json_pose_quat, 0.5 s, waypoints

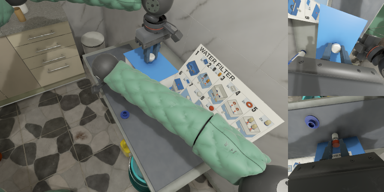R 683 108 65, 37 -5 -93, 13 99 0, 22. L 781 92 217, 0 0 -100, -99 14 0, 27. Camera 410 -225 664, 42 38 -82, 72 -69 5
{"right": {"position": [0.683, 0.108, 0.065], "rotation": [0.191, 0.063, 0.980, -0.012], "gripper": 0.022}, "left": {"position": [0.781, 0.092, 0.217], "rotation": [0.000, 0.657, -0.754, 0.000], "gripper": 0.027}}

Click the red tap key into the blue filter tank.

{"right": {"position": [0.683, 0.108, 0.059], "rotation": [0.188, 0.063, 0.980, -0.015], "gripper": 0.000}, "left": {"position": [0.781, 0.091, 0.207], "rotation": [0.001, 0.653, -0.757, 0.000], "gripper": 0.000}}
